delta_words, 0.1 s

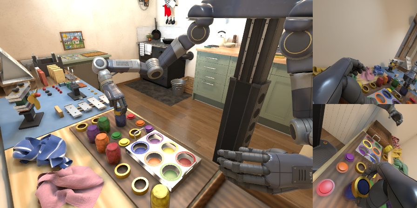R -188 415 720, 1 100 -1, 68 -1 -73, 50, tips 15 14 124, 24 79 125, 6 78 125, -10 42 56, -22 42 51. L 186 287 289, -58 39 71, 81 31 50, 76, tips 15 -1 124, 21 -92 126, 4 -92 125, -12 -93 122, -27 -94 107. Base. Camera 524, 0 47 88, 100 0 0

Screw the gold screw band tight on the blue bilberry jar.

R right 1 down 3 tipaway 0 close 15t503535491i498480496m501483495r500500500l500500500 L right 0 close 1t500500501i500500500m500500500r500500500l500500500 B500500500
